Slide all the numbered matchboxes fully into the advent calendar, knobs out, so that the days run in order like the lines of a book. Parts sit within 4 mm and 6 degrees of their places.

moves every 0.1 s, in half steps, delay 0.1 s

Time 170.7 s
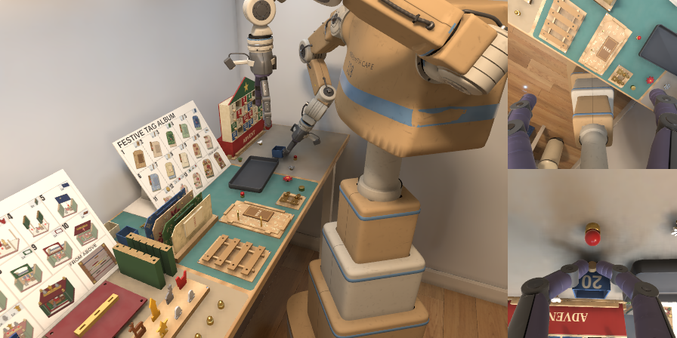C531 R527664568456587522455500410007t500488646i500512647e557568599 L503579456500600500486500599126t500575646i500426647e533502410

R449422515503500508500t500506498i500492497
R424440523504500513500i500490496
R409460529504498515500t500504499i500493498
R404476536502498510500i500494498
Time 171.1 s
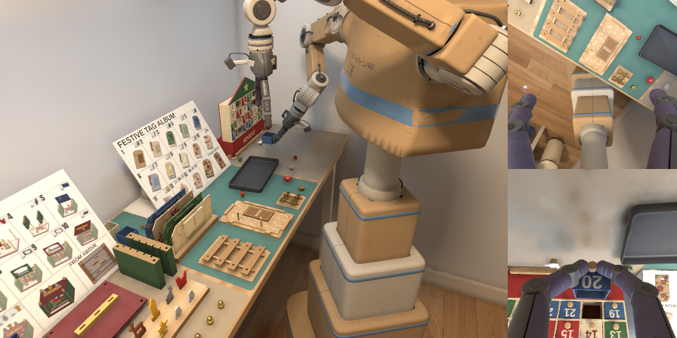C531 R512651573449582524456499410007t500488646i500512647e557556603 L503579455500600500486500599126t500575646i500426647e533502410

R409484539501500504500
R428488536t500505498i500492497
R452494527t500506497i500491496
R476496515t500507497i500490496
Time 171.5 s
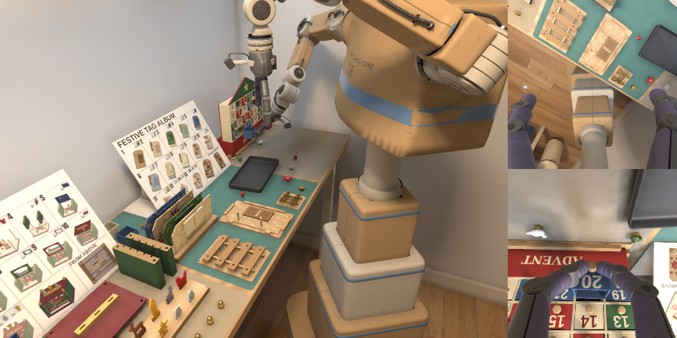C531 R495650581447581525456498410007t500488646i500512647e554552603 L503579455500600500486500599126t500575646i500426647e533502410

Rt500506498i500491497
Rt500504499i500494498
Rt500503499i500495498
hold
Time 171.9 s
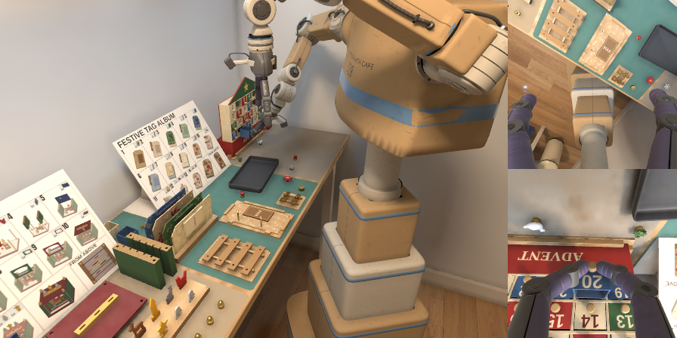C531 R495650581447581524456498410007t500488646i500512647e554552603 L503579455500600500486500599126t500575646i500426647e533502410

R498496500500498498500
R493496503499496496500
R487496506
R487496506
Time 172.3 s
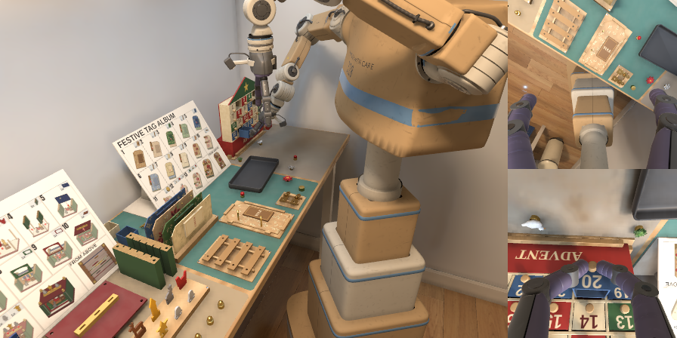C531 R493650582448583523458499409008t500488646i500512647e554551603 L503579455500600500486500599126t500575646i500426647e533502410

R491496505500500498500
hold
R502496498
hold
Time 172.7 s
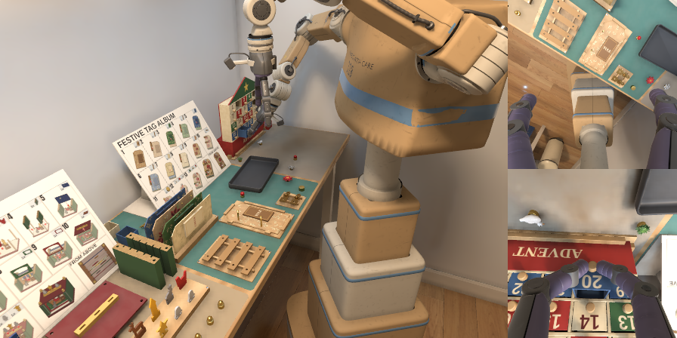C531 R491649583449583523457499409008t500488646i500512647e553551603 L503579455500600500486500599126t500575646i500426647e533502410

R500496500
R485496508
R468498513
R463498517
